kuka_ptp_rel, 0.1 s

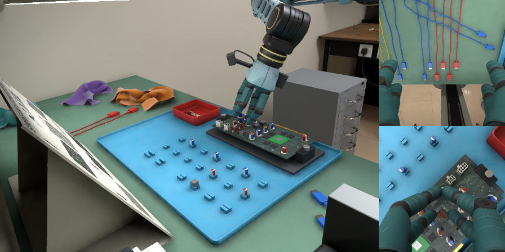R joints 81 78 -93 132 -124 87 10, 421 -335 84, 31 -29 -91, -68 -73 0, 0, tips 19 -7 131, 19 8 131, -19 16 131, -19 -15 131. L joints 96 27 -72 87 -86 111 -29, 489 103 266, 0 0 -100, 0 -100 0, 112, tips 19 66 131, 19 -66 131, -19 -66 131, -19 66 131. Torso joints 655. Base. Camera 890 139 381, -50 -75 -43, -81 58 -9

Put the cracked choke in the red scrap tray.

R: PTP_REL {A1 0.27, A2 2.05, A3 0.35, A4 0.05, A5 0.50, A6 -0.71, A7 -1.94}
R: GRIP(0.1)
